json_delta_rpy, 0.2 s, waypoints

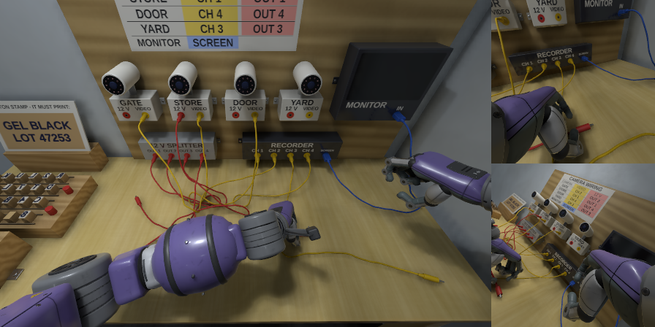R 462 -309 183, 38 21 -90, 79 43 43, 12, tips 17 28 107, 17 67 108, 6 43 74, -10 40 66. L 457 -133 18, -2 -45 -89, -100 4 0, 13, tips 17 -27 106, 17 -66 108, 7 -43 74, -10 -40 66. Base. Head 0 43. Camera 177 0 515, 74 0 -68, 0 -100 0

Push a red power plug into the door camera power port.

{"right": {"position": {"x": 0.9, "y": 0.7, "z": 0.1}, "thumb": {"thumb_x": 0.4, "thumb_y": -0.4, "thumb_z": 0.0}, "index": {"index_x": 0.0, "index_y": 0.1, "index_z": -0.1}, "middle": {"middle_x": 0.0, "middle_y": 0.2, "middle_z": -0.8}, "ring": {"ring_x": 0.0, "ring_y": 0.2, "ring_z": -0.1}}, "left": {"position": {"x": 0.0, "y": -10.0, "z": -24.0}, "rotation": {"roll": -0.5, "pitch": -0.1, "yaw": 0.5}, "grip": 0.14, "thumb": {"thumb_x": -1.5, "thumb_y": -0.3, "thumb_z": 0.1}, "index": {"index_x": -0.1, "index_y": -0.2, "index_z": 0.1}, "middle": {"middle_x": 0.0, "middle_y": -0.4, "middle_z": -0.8}, "ring": {"ring_x": 0.0, "ring_y": 0.0, "ring_z": 0.1}}, "base": {"forward": 0.0, "left": -0.4, "turn_left": 0.0}}
